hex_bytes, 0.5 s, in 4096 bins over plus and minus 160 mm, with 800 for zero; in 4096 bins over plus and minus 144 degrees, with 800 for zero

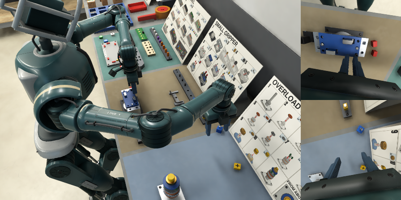R 199 831 681, 0 100 -1, 97 0 26, 63. L -136 851 962, 2 100 0, -17 1 99, 12. Base. Camera 938, -5 69 72, 100 7 0

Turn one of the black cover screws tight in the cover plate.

8008008008008008006E282A8418028017FC4DEE1B803808801
